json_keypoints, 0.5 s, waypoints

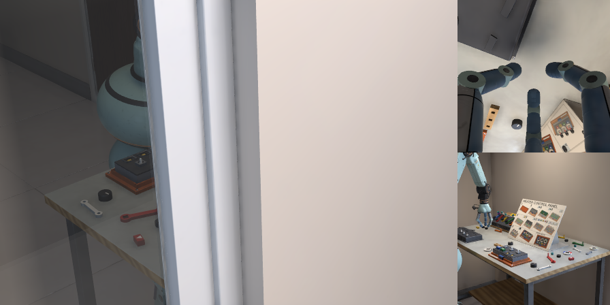R 357 202 97, 0 -1 -100, 99 -11 0, 35, tips 0 -26 147, 22 12 147, -22 13 147. Base. Camera 1716 -1249 905, -68 58 -44, 66 75 -4
{"arm": {"points": [357.2, 202.6, 217.5, 330.1, 204.7, 97.4, 384.9, 198.4, 97.6], "thumb": [0.0, -25.8, 147.0], "index": [22.4, 12.4, 146.9], "middle": [-22.0, 12.7, 146.8]}, "base": [0.0, 0.0, 0.000]}

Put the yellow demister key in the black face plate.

{"arm": {"points": [418.2, 392.2, 205.0, 393.7, 403.6, 84.9, 443.4, 380.3, 85.1], "index": [22.5, 12.4, 146.9], "middle": [-21.2, 12.2, 146.9]}, "base": [0.0, -0.1, 0.000]}
